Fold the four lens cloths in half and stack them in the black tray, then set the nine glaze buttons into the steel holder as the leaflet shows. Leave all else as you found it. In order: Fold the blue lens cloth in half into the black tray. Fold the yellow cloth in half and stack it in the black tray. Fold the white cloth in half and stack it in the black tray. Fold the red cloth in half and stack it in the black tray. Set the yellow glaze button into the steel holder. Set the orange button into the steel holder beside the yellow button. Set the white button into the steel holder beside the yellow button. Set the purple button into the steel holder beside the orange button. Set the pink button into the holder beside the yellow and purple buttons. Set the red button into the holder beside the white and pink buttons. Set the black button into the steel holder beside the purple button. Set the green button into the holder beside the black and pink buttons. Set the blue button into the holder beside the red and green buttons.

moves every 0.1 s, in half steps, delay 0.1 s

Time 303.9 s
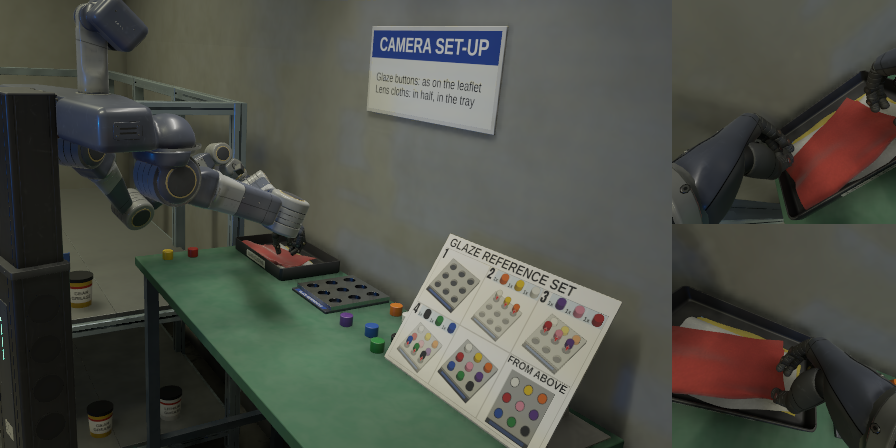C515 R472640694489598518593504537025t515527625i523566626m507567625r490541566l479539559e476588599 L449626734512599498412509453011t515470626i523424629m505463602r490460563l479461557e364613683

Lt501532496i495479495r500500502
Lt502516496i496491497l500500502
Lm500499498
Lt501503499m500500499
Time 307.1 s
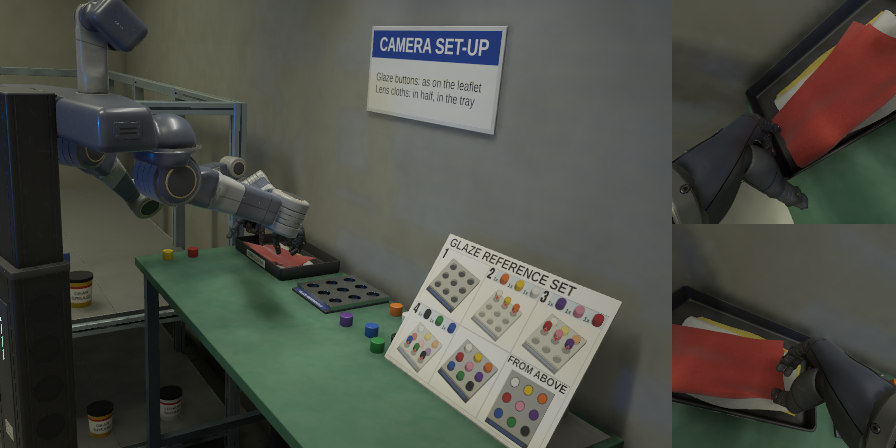C515 R472640694489598518593504537025t515527625i523566626m507567625r490541566l479539559e476588599 L438647740474595484419469450072t515513623i515396624m506456575r490460566l479461560e370605688

L513498504i500498499
L511498506
L511498504i500497499
L509498503i500495498
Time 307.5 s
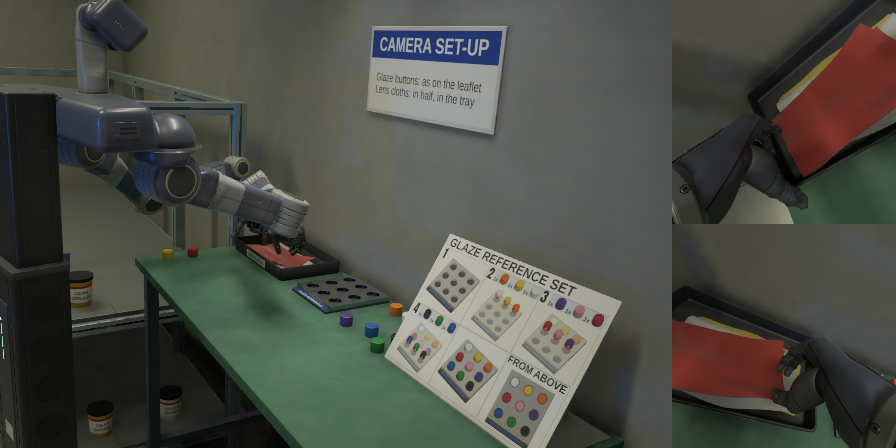C515 R472640694489598518593504537025t515527625i523566626m507567625r490541566l479539559e476588599 L441647741474595484419469450071t515513623i515397625m506456575r490460566l479461560e373602689

L507498503
L504498501
Li500496498
hold
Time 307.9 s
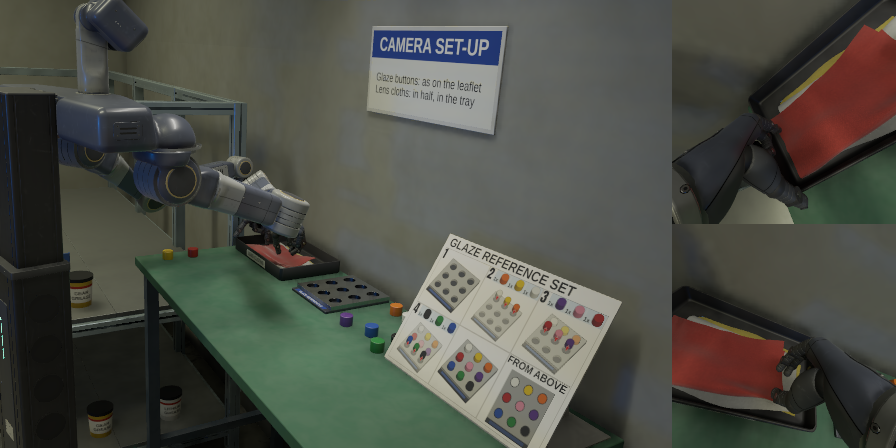C515 R472640694489598518593504537025t515527625i523566626m507567625r490541566l479539559e476588599 L442647742474595484419469450072t515513623i515395624m506456575r490460566l479461560e375601689

Li500495498
hold
Li500495498
Li500495498
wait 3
L502498498i500501500
L504498499
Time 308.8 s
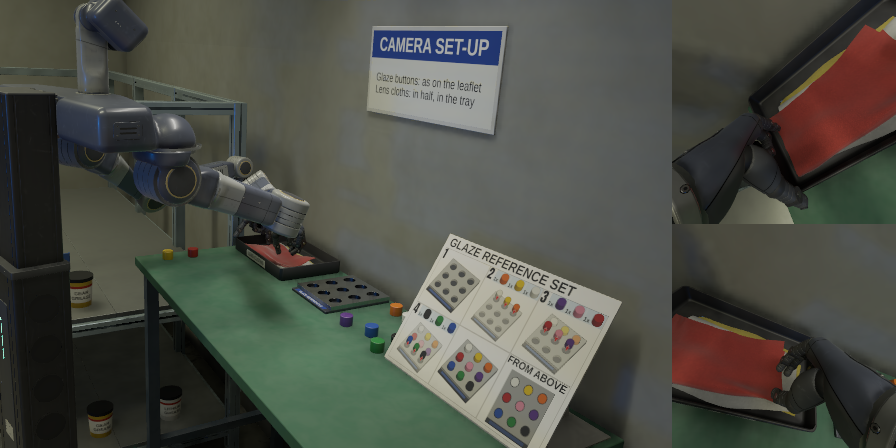C515 R472640694489598518593504537025t515527625i523566626m507567625r490541566l479539559e476588599 L442647742474595484419469450073t515513623i515392623m506456575r490460566l479461560e375601689

L508498501i500501500
L511498502
L511498502i500496499
L509498503
